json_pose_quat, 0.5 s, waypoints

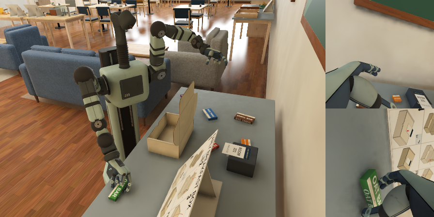R 630 -310 14, 32 -44 -84, 82 57 2, 53, tips 13 6 105, 19 71 105, 5 73 105, -8 34 56. L 426 379 332, 72 -53 -44, -59 -81 0, 81, tips 13 11 103, 20 -89 104, 5 -89 105, -9 -34 56. Base. Camera 1265 -462 761, -74 43 -52, 53 85 -4
{"right": {"position": [0.630, -0.310, 0.014], "rotation": [0.256, 0.447, 0.848, -0.122], "gripper": 0.053, "thumb": [0.013, 0.006, 0.105], "index": [0.019, 0.071, 0.105], "middle": [0.005, 0.073, 0.105], "ring": [-0.008, 0.034, 0.056]}, "left": {"position": [0.426, 0.379, 0.332], "rotation": [0.165, 0.808, -0.262, 0.502], "gripper": 0.081, "thumb": [0.013, 0.011, 0.103], "index": [0.020, -0.089, 0.104], "middle": [0.005, -0.089, 0.105], "ring": [-0.009, -0.034, 0.056]}, "base": [0.000, 0.000, 0.000]}

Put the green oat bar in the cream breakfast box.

{"right": {"position": [0.627, -0.311, 0.014], "rotation": [0.252, 0.447, 0.849, -0.127], "gripper": 0.040, "thumb": [0.013, 0.017, 0.104], "index": [0.019, 0.065, 0.105], "middle": [0.005, 0.067, 0.105], "ring": [-0.008, 0.034, 0.054]}, "left": {"position": [0.428, 0.378, 0.331], "thumb": [0.013, 0.010, 0.103]}}
